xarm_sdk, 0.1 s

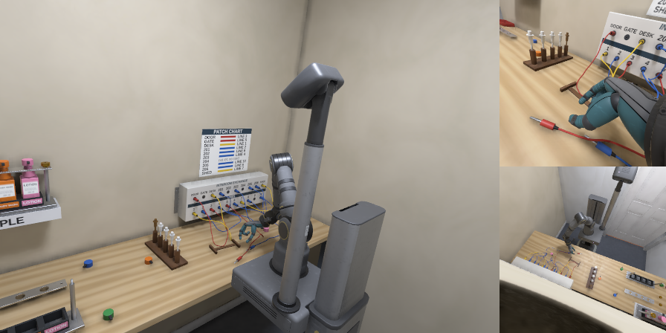R 378 -64 80, -9 53 -84, 97 25 5, 15, tips 13 20 104, 13 59 105, 5 37 62. Base. Camera -483 806 777, 69 -68 -26, -68 -73 11
arm.set_servo_cartesian([378.4, -64.5, 80.0, 176.9, -32.6, 105.9])
arm.set_gripper_position(161)
arm.move_thumb(13.2, 20.1, 104.0)
arm.move_index(12.8, 59.2, 104.9)
arm.move_middle(5.0, 36.7, 61.9)
base.move(0.0, 0.0, 0.0)

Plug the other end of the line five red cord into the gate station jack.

arm.set_servo_cartesian([362.0, -55.3, 52.8, 180.1, -35.3, 108.7])
arm.move_thumb(12.8, 19.6, 104.1)
arm.move_index(12.4, 58.7, 105.1)
arm.move_middle(4.7, 36.9, 61.5)
base.move(0.0, 0.1, 0.0)
